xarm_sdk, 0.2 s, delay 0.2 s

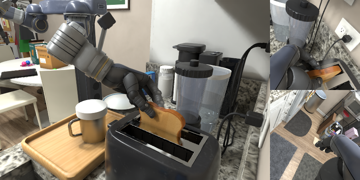R 423 66 302, 0 0 -100, 100 0 0, 96, tips 15 -12 123, 21 106 124, 4 106 125, -13 107 122, -28 104 102. L 373 845 215, 17 76 -63, 98 -12 12, 8, tips 15 -35 124, 24 -57 125, 7 -59 126, -10 -41 60, -22 -40 54. Camera 677 1014 400, -75 -55 -37, -60 80 2
right.set_servo_cartesian([423.0, 65.6, 302.4, -179.8, 0.1, 90.0])
right.set_gripper_position(850)
right.move_thumb(14.9, -12.0, 123.1)
right.move_index(21.1, 105.6, 124.2)
right.move_middle(3.9, 106.3, 125.3)
right.move_ring(-12.6, 106.7, 121.6)
right.move_little(-28.2, 104.3, 102.2)
left.set_servo_cartesian([373.3, 845.2, 215.0, 168.8, -50.1, 91.5])
left.set_gripper_position(70)
left.move_thumb(15.1, -35.2, 123.8)
left.move_index(24.0, -57.0, 125.3)
left.move_middle(6.8, -59.0, 125.6)
left.move_ring(-9.7, -41.2, 59.8)
left.move_little(-21.5, -40.4, 53.8)

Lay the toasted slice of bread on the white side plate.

right.set_servo_cartesian([423.0, 65.4, 302.5, -179.8, 0.1, 90.0])
left.set_servo_cartesian([366.1, 844.5, 257.4, 168.7, -50.1, 91.6])
left.set_gripper_position(0)
left.move_thumb(15.3, -39.4, 122.6)
left.move_index(22.9, -54.8, 124.7)
left.move_middle(6.6, -56.6, 124.7)
left.move_ring(-9.8, -41.3, 59.7)
left.move_little(-21.3, -40.4, 53.7)
